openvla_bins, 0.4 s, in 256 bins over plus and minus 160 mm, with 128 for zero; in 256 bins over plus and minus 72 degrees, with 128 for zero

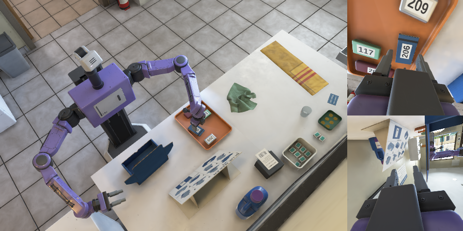R -276 432 1455, 92 -28 27, -38 -79 48, 39. L 157 65 1747, 8 49 87, -64 70 -33, 59. Base. Camera 1637, -8 -49 -87

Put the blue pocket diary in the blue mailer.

128 128 128 128 128 128 107 124 130 138 128 128 128 196 128 128 128
